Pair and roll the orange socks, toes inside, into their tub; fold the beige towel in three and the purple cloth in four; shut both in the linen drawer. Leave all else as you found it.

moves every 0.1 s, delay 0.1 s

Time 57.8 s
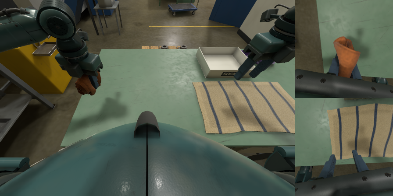C555 R576563315500600500598500518045e627525262 L447576319493600500597507477020e383530287 E500554

L520474510488523502500e530469521
L519473511488523502500e532465518
L518475510489521502500e531470515
L511485506493513501500e520481508
L504495502e508494503
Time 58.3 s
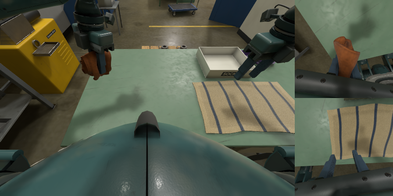C555 R576564315500600500598500518045e627525262 L457562324486597483580501440020e398516298 E500554

hold
hold
hold
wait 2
L500500500500501500500
hold
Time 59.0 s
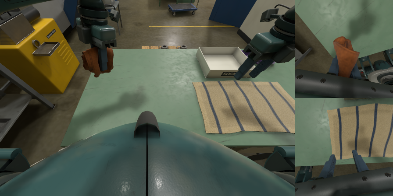C555 R576563315500600500598500518045e627525262 L458561325485597481577500437020e400514299 E500554

hold
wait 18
B500497500
B500494500
B500491500
B499489500
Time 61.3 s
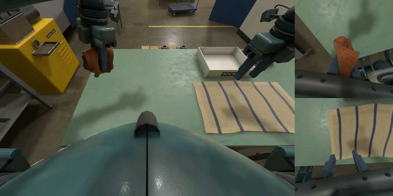C555 R576563315500600500598500518045e627525262 L458561325485597481577500436020e401514299 E500554

B499486500
B499483500
B499481500
B499478500
B499476500
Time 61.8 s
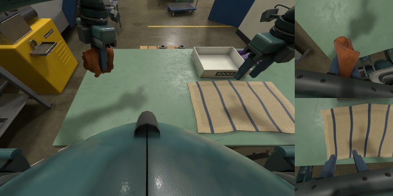C555 R576563315500600500598500518045e627525262 L458561325484597481577500436020e400514299 E500554

B499474500
B499472500
B499469500
B498467500
B498466500
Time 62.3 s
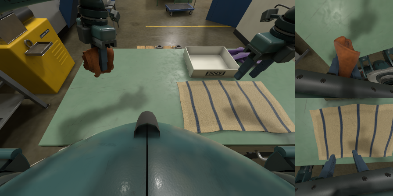C555 R576563315500600500598500518045e629525262 L458561325484597481577500436020e402514299 E500554

B498465500
B499463500
B499462500
B498461500
B498460500
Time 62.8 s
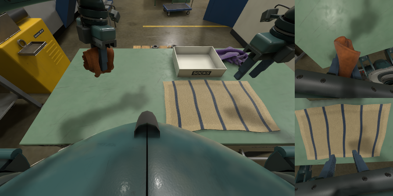C555 R576563315500600500598500518045e629525262 L458561325484597481577500436020e403514299 E500554

B498459500
B498459500
B498459500
B498459500
B498459500
